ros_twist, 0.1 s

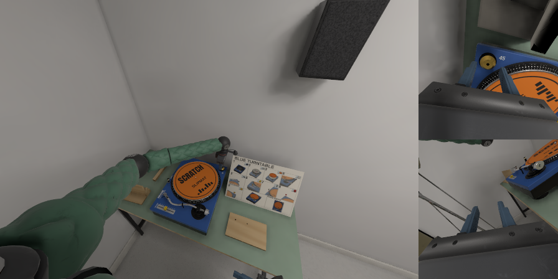R 225 -69 202, 24 97 0, 88 -22 -43, 42. L 815 32 148, 0 0 -100, -98 18 0, 50. Base. Head 9 39. Camera 143 12 924, 77 13 -63, 16 -99 0

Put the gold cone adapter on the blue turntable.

right_twist: {linear: {x: 0.000, y: 0.000, z: 0.000}, angular: {x: 0.00, y: 0.00, z: 0.00}}
right_gripper: {position: 0.042}
left_twist: {linear: {x: -0.046, y: 0.058, z: 0.058}, angular: {x: -0.04, y: -0.01, z: 0.00}}
left_gripper: {position: 0.060}
cmd_vel: {linear: {x: 0.000, y: 0.000}, angular: {z: 0.00}}
head: {pan: 0.00, tilt: 0.00}
